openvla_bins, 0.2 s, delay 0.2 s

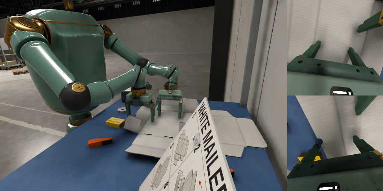R -14 107 779, 6 95 32, 93 6 -36, 110. L 126 95 802, -8 99 -6, -94 -5 34, 90. Base. Camera 377, -6 -94 -33

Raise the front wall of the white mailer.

134 118 121 135 129 126 255 128 128 128 128 128 128 208 128 128 128
